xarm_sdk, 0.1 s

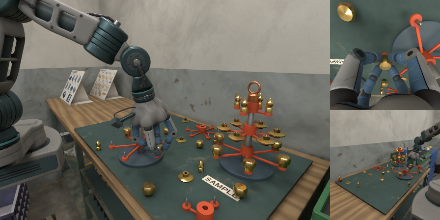R 381 -336 88, 25 1 -97, 66 73 18, 26, tips 0 -22 157, 22 0 157, 0 23 157, -23 0 156. Base. Camera 87 -739 339, 61 75 -26, 78 -63 -1
arm.set_servo_cartesian([381.0, -336.1, 88.3, 169.7, 9.9, 136.1])
arm.set_gripper_position(136)
arm.move_thumb(0.0, -21.6, 156.9)
arm.move_index(22.3, 0.0, 156.7)
arm.move_middle(0.0, 23.2, 156.8)
arm.move_ring(-22.6, 0.0, 156.5)
base.move(0.0, 0.0, 0.0)

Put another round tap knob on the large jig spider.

arm.set_servo_cartesian([380.8, -336.2, 87.8, 169.7, 10.0, 136.1])
arm.set_gripper_position(57)
arm.move_thumb(0.0, -8.7, 150.9)
arm.move_index(3.3, 0.0, 146.7)
arm.move_middle(-1.0, 3.2, 146.8)
arm.move_ring(-3.8, 0.0, 147.5)
